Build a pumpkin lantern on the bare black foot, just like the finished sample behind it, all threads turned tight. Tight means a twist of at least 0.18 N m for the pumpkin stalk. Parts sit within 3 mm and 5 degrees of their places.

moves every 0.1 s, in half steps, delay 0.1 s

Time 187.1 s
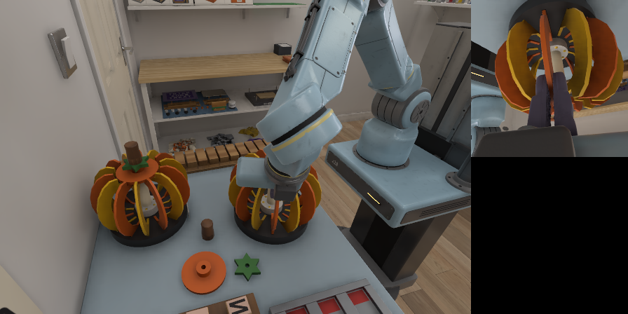C533 R520582342504592539401500511004e552497386

R498512500
R500512500
R500510500
R500506500
hold
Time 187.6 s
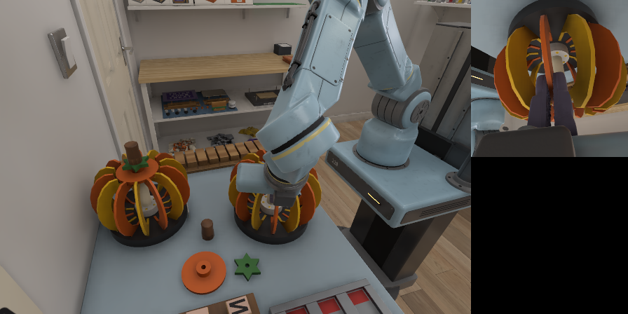C533 R520585342504592539401500511004e551499385

hold
R502504500500500500510
hold
R504502500
R504498500
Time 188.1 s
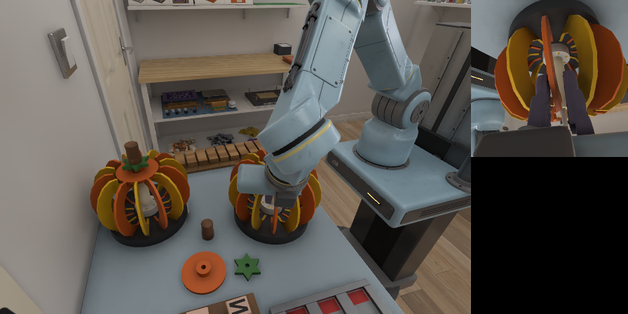C533 R520586342504592539401500511016e551499385

R504496498
R504498498
R502498500
hold
hold
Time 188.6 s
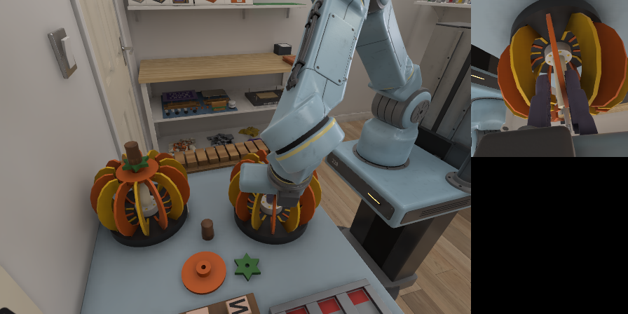C533 R521585342504592539401500511016e551498385

hold
R500490500
R500478500
R500458500
R498446498498500500500
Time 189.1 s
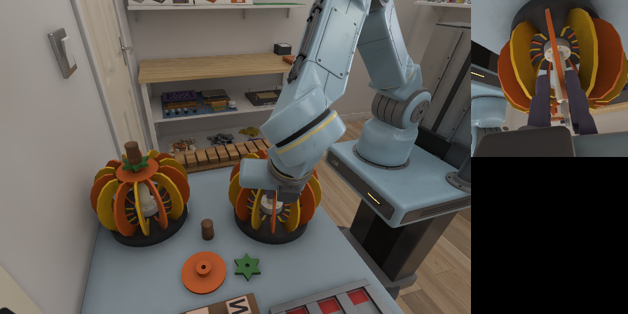C533 R521582342504592539401500511016e552497386

R490454493496496500500
R477476488492492499524
R453512477486486501500
R436544466478480501500e454542501
R423568455474474500500e438560502
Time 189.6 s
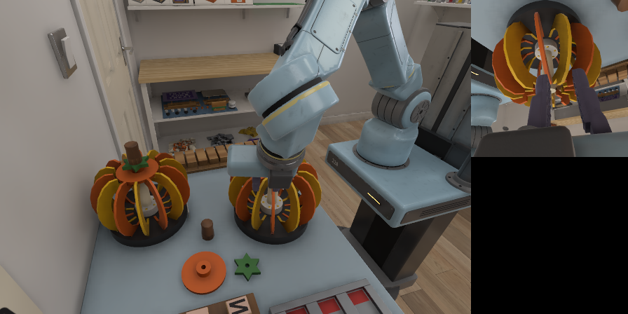C533 R512578336501596529400501500036e550499387

R413576452470472498500
R411576450470470496500
R417576452470472496500
R436576464476480496500
R455574477484486499500
